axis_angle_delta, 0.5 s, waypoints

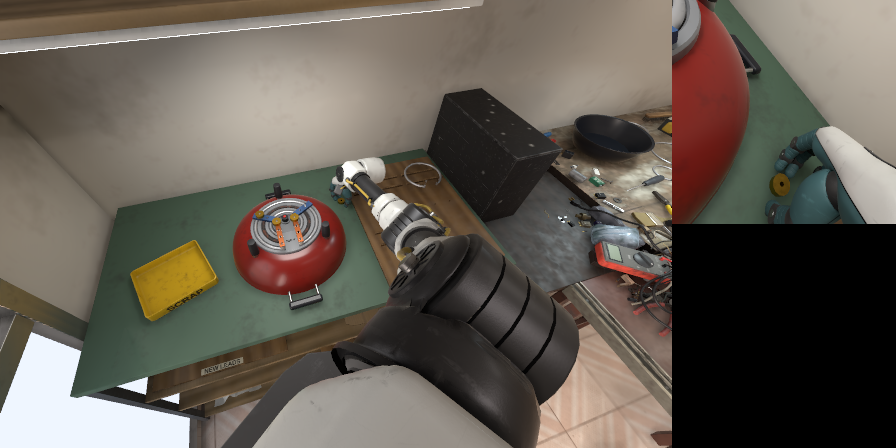R 457 -610 14, 0 0 -100, 98 -20 0, 33, tips 15 23 124, 24 70 125, 6 71 125, -10 41 60, -22 41 55. Base. Head -51 51. Camera 39 -65 732, 40 -49 -78, -78 -63 0

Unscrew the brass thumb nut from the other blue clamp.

position: 2.2 6.9 13.7; rotation: 0.01 0.01 -1.00 34.0; gripper: 3.2; thumb: 0.0 0.1 0.0; index: 0.0 0.0 0.0; middle: 0.0 0.1 0.0; ring: 0.0 -0.1 0.5; little: 0.1 -0.2 0.5
base: 0.0 0.0 0.0
